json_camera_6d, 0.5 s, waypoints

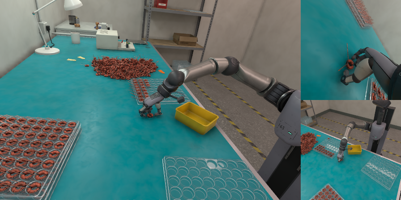R -2 74 783, -11 86 50, -96 5 -29, 26, tips 13 13 90, 13 66 91, 5 37 63, -8 34 56. Camera 449, 11 -86 -49
{"arm": {"position": [-0.002, 0.074, 0.783], "rotation": [0.271, 0.505, -0.819, -0.957, 0.047, -0.287], "gripper": 0.026, "thumb": [0.013, 0.013, 0.090], "index": [0.013, 0.066, 0.091], "middle": [0.005, 0.037, 0.063], "ring": [-0.008, 0.034, 0.056]}}

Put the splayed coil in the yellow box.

{"arm": {"position": [-0.003, 0.074, 0.783], "rotation": [0.269, 0.505, -0.820, -0.957, 0.041, -0.288], "gripper": 0.016, "thumb": [0.014, 0.018, 0.090], "index": [0.015, 0.055, 0.091], "middle": [0.005, 0.037, 0.063], "ring": [-0.008, 0.034, 0.055]}}
